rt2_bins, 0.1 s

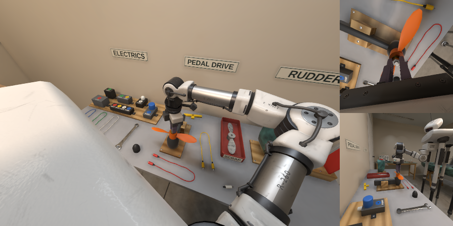R 548 318 155, 0 -1 -100, -51 -86 0, 16. Base. Camera 233 57 601, 57 51 -64, 67 -74 0

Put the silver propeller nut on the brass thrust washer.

0 128 128 128 129 128 120 183 128 128 128
